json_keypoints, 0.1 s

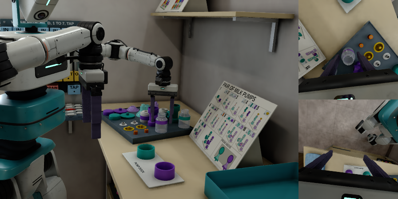R 355 -162 227, 0 0 -100, -57 82 0, 128. L 447 408 80, 0 0 -100, -99 -10 0, 71. Base. Camera 714 -959 529, -23 94 -25, 97 24 3
{"right": {"points": [355.4, -162.2, 347.2, 397.5, -222.6, 227.0, 313.0, -101.0, 227.5]}, "left": {"points": [446.9, 407.7, 200.3, 401.8, 403.0, 80.2, 492.5, 412.5, 80.4]}, "base": [0.0, 0.0, 0.000]}

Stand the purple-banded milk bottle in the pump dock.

{"left": {"points": [446.7, 407.5, 200.7, 415.6, 404.3, 80.6, 478.4, 410.9, 80.8]}}
